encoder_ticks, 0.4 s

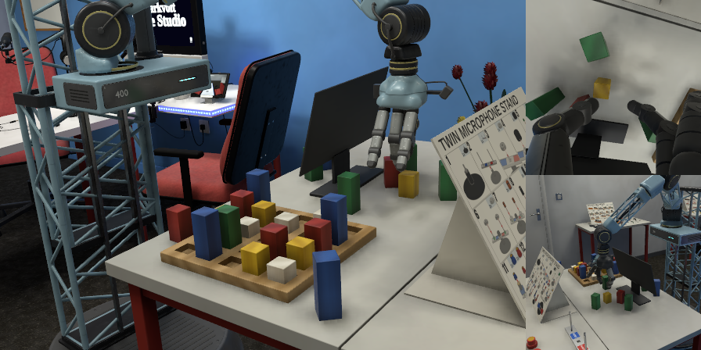R joints -48 55 -39 92 43 49 67, 733 278 911, 0 0 -100, 25 -97 0, 49, tips 0 -37 176, 30 122 159, 0 35 178, -30 123 158. Torso joints 569. Camera 1394 -863 1302, -66 68 -31, 73 67 -7
1497,2676,1601,3095,2540,2609,2813,49,0,-37,176,30,122,159,0,35,178,-30,123,158,569

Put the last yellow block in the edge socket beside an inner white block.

1478,2706,1601,3078,2569,2605,2890,49,0,-37,176,30,126,155,0,35,178,-30,125,157,568
